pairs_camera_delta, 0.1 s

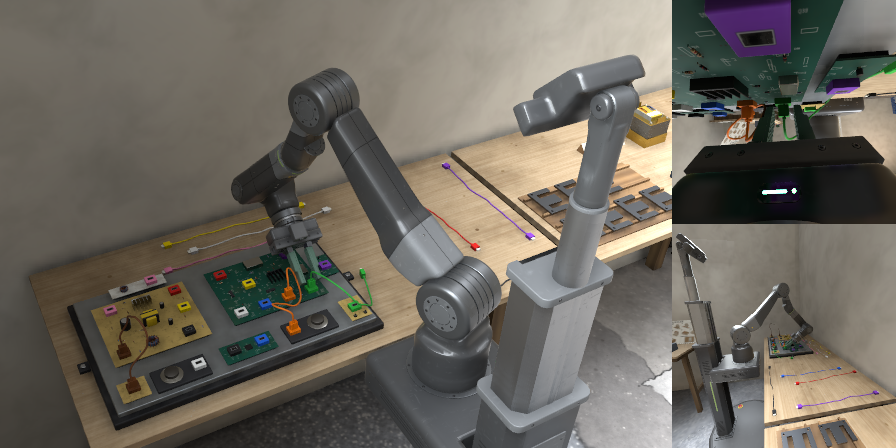R -58 115 1731, 36 91 -22, 88 -25 40, 27. Base. Camera 1206, 2 -79 -61

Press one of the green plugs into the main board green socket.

position x=+0 y=+0 z=-1 rotation rx=-0.1 ry=+0.0 rz=-0.1 grip=+3 | base forward=+0 left=+0 turn_left=+0.0
